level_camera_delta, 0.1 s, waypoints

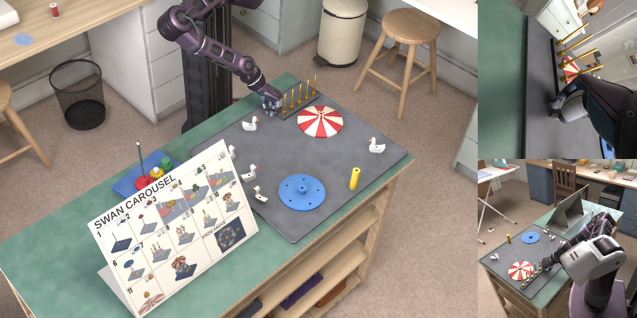R 113 1379 1480, 1 97 -26, 100 0 3, 4, tips 13 28 105, 13 51 106, 5 37 60, -8 34 54, -18 33 49. Base. Camera 2197, 0 74 68, 100 0 0

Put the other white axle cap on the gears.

R500486500500500500496t501508498i501493498m500500497r500500497l501500498 B500500500
